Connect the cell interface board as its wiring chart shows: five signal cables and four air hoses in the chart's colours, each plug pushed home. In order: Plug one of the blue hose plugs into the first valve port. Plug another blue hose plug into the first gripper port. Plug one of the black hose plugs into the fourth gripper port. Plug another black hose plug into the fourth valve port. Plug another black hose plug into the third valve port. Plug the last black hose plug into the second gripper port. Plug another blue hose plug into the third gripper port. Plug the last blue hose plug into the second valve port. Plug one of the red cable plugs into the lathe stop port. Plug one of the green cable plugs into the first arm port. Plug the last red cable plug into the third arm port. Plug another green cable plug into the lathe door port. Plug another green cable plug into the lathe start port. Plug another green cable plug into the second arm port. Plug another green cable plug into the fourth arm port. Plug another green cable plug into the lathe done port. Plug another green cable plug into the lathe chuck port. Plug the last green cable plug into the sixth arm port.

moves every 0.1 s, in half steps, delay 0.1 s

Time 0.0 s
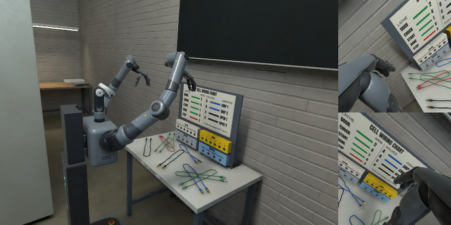C516 R532561588501600500585500553096t517487622i529606624m506607625r482607621e496580521 L450572691501600500416501446096t517513622i529394623m506393625r482393621e381599677

hold
R500496500 L500496500
R500488500e500488500 L500488500e500488500
R500478500e501478498 L500478500e497476501
R498468499e503468499 L498466499e497466501
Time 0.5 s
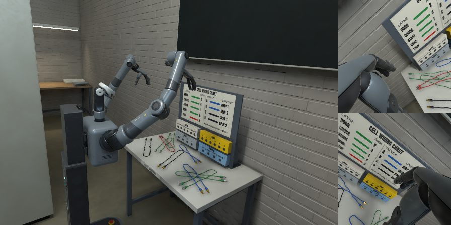C516 R532559588501600500585500553096t517487622i529606624m506607625r482607621e495579522 L451570692501600500416500446096t517513622i529394623m506393625r482393621e381598677

R499458497e499460502 L499458497e503460499
R498448499e493452506 L501448498e510454497
R500450500e493452506 L500450500e507454498
R500456500e497456501 L500456500e503458499
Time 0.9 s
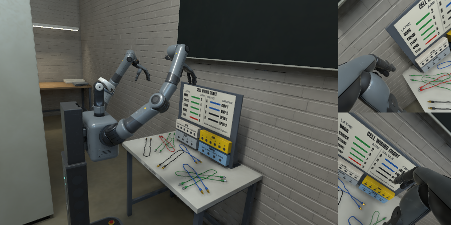C516 R532549588500600500585500553096t517487622i529606624m506607625r482607621e495570522 L451560691501600500416501446096t517513622i529394623m506393625r482393621e382590677

R500460500e500460500 L500460500e500460500
R500462500e503462499 L500462500e497462501
R500460500e503460499 L498460499e497460501
R500458500e501458498 L498458499e497458501
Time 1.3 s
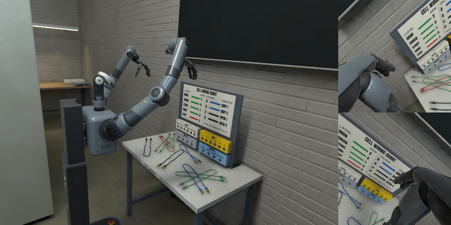C516 R532540588500600500585500553096t517487622i529606624m506607625r482607621e494561522 L451551691501600500416501446096t517513622i529394623m506393625r482393621e383581677

R498456499e500458500 L500458500e500458500
R499456497e500458500 L500458500e500458500
R500458500e500458500 L500458500e500458500
R500460500e501458498 L500458500e498458499
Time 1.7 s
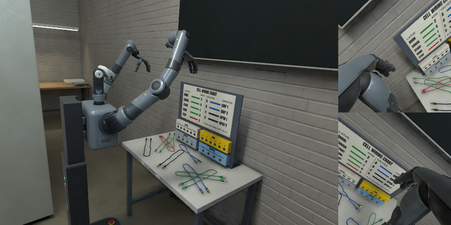C516 R532530588500600500585500553096t517487622i529606624m506607625r482607621e495552522 L450542691501600500416501446096t517513622i529394623m506393625r482393621e383571677

R500458500e500458500 L500456500e500458500
R500456500e500458500 L498456499e500458500
R500458500e501458498 L498460499e497458501
R500458500e501458498 L500460500e498458499
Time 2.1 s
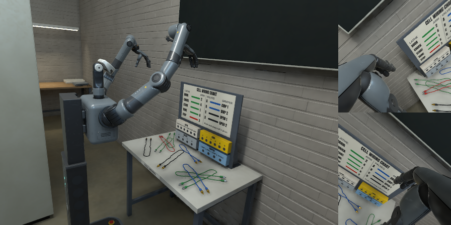C516 R532521588501600500585500553096t517487622i529606624m506607625r482607621e494542522 L450532691501600500416501446096t517513622i529394623m506393625r482393621e383562677

R500458500e501460498 L500458500e500458500
R500464500e504462495 L500462500e496462500
R501474498e507472492 L500474500e490470503
R501486498e506484496 L501486498e493482502
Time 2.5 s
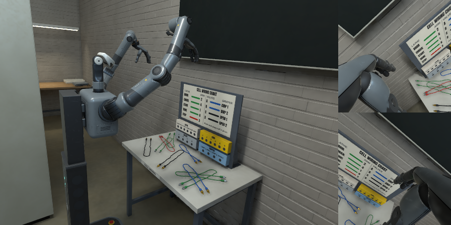C516 R532513588501600500585500553096t517487622i529606624m506607625r482607621e495533522 L450524691501600500416501446096t517513622i529394623m506393625r482393621e382553677

Le500494500
hold
hold
hold
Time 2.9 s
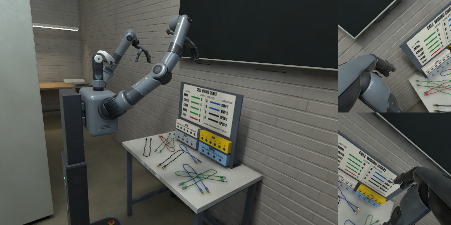C516 R532512588501600500585500553096t517487622i529606624m506607625r482607621e496532521 L451523691501600500416501446096t517513622i529394623m506393625r482393621e381551677

hold
B501500498
B502500490
B505500477
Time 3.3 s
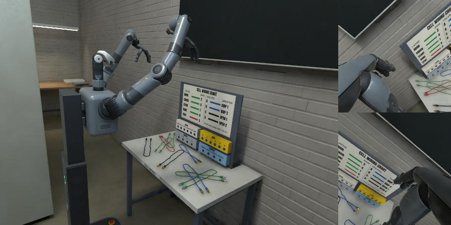C516 R532512588501600500585500553096t517487622i529606624m506607625r482607621e496531521 L451523691501600500416501446096t517513622i529394623m506393625r482393621e381551677

L504500500 B509500464
R507502494 B512500453
B513499443
L508500497 B515499435
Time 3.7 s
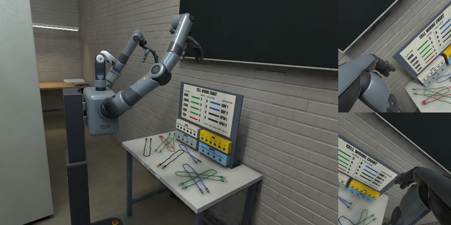C516 R539512574501600499590500543096t517487622i529606624m506607625r482607621e495531513 L470523686501600499410501456096t517513622i529394623m506393625r482393621e396551679

L502498494 B517499430
B518499426
R499498497 B519499423
B519499423
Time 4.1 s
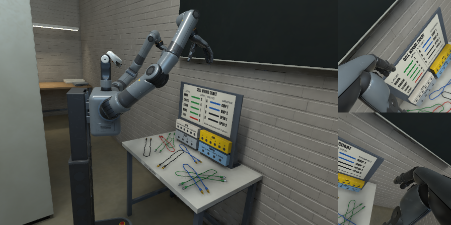C516 R547512545500600499597500523096t517487622i529606624m506607625r482607621e491532496 L504523669501600499403501477096t517513622i529394623m506393625r482393621e429551679

B518499425
B517499428
B516499434
R496498500 B514499443
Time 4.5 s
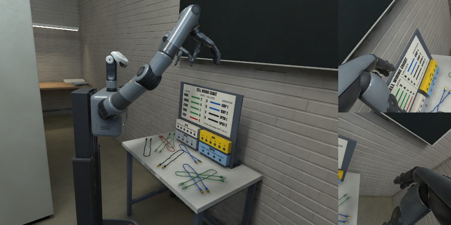C516 R549512514500600500600500501096t517487622i529606624m506607625r482607621e483531478 L534523644500600499400500499096t517513622i529394623m506393625r482393621e464551670

R497498503 B512499453
L496500505 B509499464
R498498506 B506499476
B503500488
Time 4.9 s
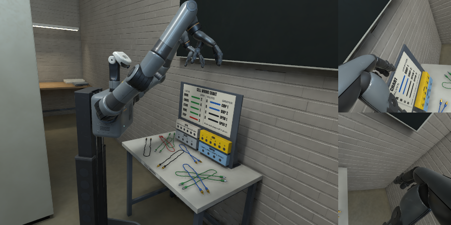C516 R546512495500600500599500487096t517487622i529606624m506607625r482607621e476531468 L549523626500600500401500512096t517513622i529394623m506393625r482393621e485551661

R497498507 L495498507 B502500500
B502500511
B504500522
B506500532
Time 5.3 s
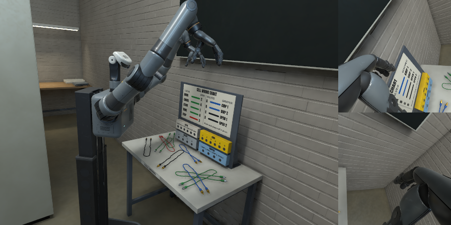C516 R547512496500600500599500488096t517487622i529606624m506607625r482607621e476531467 L549523628501600499401501512096t517513622i529394623m506393625r482393621e488551660

L503502503 B508500541
R505502504 B510500550
L499500504 B512500558
B513500564
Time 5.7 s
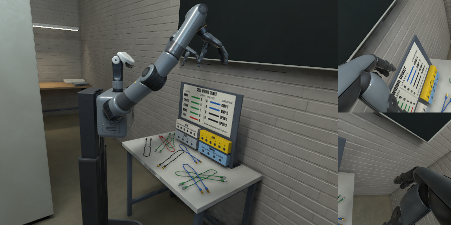C516 R558512514500600500600500501096t517487622i529606624m506607625r482607621e489531475 L543523644500600500400500499096t517513622i529394623m506393625r482393621e478551668

R499498504 B514501570
L499500504 B515501576
B515501579
B516501581
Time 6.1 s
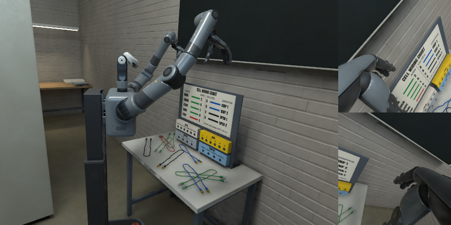C516 R570512545500600500598500522096t517487622i529606624m506607625r482607621e511531492 L528523670501600500403501478096t517513622i529394623m506393625r482393621e460551678

B516501582
R497498501 B516501582
B516501580
B516501577
